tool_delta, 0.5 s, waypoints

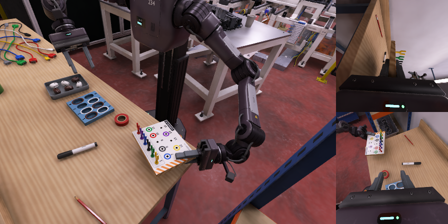R -265 336 544, 45 73 -52, -82 9 -57, 48. L 84 502 305, -98 3 -17, -4 -100 9, 15. Camera 1410, 7 69 72, 100 -10 0

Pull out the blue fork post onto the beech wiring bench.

R560437621466468540482 L448572602504456527485
